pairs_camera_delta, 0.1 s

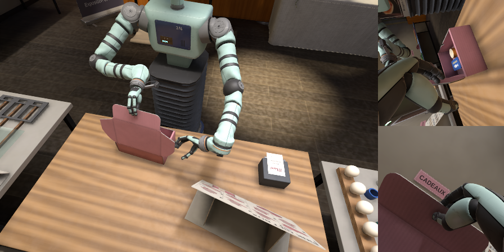R -223 -54 830, 2 100 9, -19 10 -98, 0, tips 14 37 102, 17 46 105, 2 46 104. L -36 110 852, -72 64 28, 43 72 -55, 47, tips 13 -10 105, 18 -69 105, 4 -70 105. Base. Camera 1689, 4 -62 -78

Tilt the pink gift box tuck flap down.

R: position x=+2 y=-1 z=+13 rotation rx=-9.2 ry=-2.2 rz=+1.3 thumb thumb_x=+3 thumb_y=+22 thumb_z=-12 index index_x=-1 index_y=-20 index_z=-11 middle middle_x=+1 middle_y=-7 middle_z=-4 | L: position x=+0 y=+1 z=+0 rotation rx=+0.0 ry=+0.0 rz=-0.1 grip=-1 thumb thumb_x=+0 thumb_y=+0 thumb_z=+0 index index_x=+0 index_y=+0 index_z=+0 middle middle_x=-1 middle_y=+2 middle_z=+0 | base forward=+0 left=+0 turn_left=+0.0
